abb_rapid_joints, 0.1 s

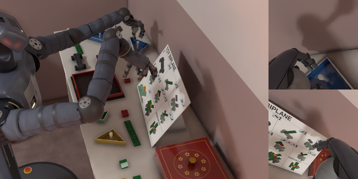R joints 105 4 -76 81 67 -98 73, 557 78 330, 0 0 -100, 100 0 0, 96, tips 15 -12 123, 24 105 124, 6 106 125, -10 40 66, -21 39 60. L joints 48 57 -13 47 35 -66 20, 558 733 80, 0 -1 -100, -66 -75 0, 35, tips 15 -22 124, 23 -72 126, 7 -72 125, -10 -40 66, -21 -39 60. Torso joints 602. Camera 530 -1098 1304, 0 75 -67, 100 0 1
T_ROB_R: MoveAbsJ [105.4,3.7,-76.5,81.1,66.6,-97.8,73.2], vmax, fine, tool0;
T_ROB_R: g_MoveTo 96.0;
T_ROB_R: Set_thumb [15.0,-12.3,123.0];
T_ROB_R: Set_index [23.7,105.4,124.3];
T_ROB_R: Set_middle [6.1,106.3,125.3];
T_ROB_R: Set_ring [-10.1,39.8,66.3];
T_ROB_R: Set_little [-21.4,38.8,59.7];
T_ROB_L: MoveAbsJ [47.5,57.2,-12.6,46.7,34.8,-65.6,20.2], vmax, fine, tool0;
T_ROB_L: g_MoveTo 34.5;
T_ROB_L: Set_thumb [14.8,-22.3,124.5];
T_ROB_L: Set_index [23.3,-71.8,125.8];
T_ROB_L: Set_middle [6.5,-71.8,125.2];
T_ROB_L: Set_ring [-10.1,-40.0,66.2];
T_ROB_L: Set_little [-21.5,-39.1,59.6];
Set_torso [601.7];

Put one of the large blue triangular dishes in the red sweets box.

T_ROB_R: MoveAbsJ [105.4,3.7,-76.4,81.1,66.7,-97.8,73.2], vmax, fine, tool0;
T_ROB_R: Set_thumb [14.9,-12.0,123.1];
T_ROB_R: Set_index [23.8,105.4,124.3];
T_ROB_R: Set_middle [5.4,106.3,125.3];
T_ROB_R: Set_ring [-10.2,40.0,66.2];
T_ROB_R: Set_little [-21.0,38.8,59.9];
T_ROB_L: MoveAbsJ [49.8,56.0,-13.6,43.4,32.7,-64.0,20.5], vmax, fine, tool0;
T_ROB_L: g_MoveTo 35.4;
T_ROB_L: Set_thumb [14.7,-21.6,124.6];
T_ROB_L: Set_index [23.3,-72.0,125.9];
T_ROB_L: Set_middle [6.6,-72.1,125.3];
T_ROB_L: Set_ring [-10.2,-40.1,65.4];
T_ROB_L: Set_little [-21.3,-39.2,59.7];
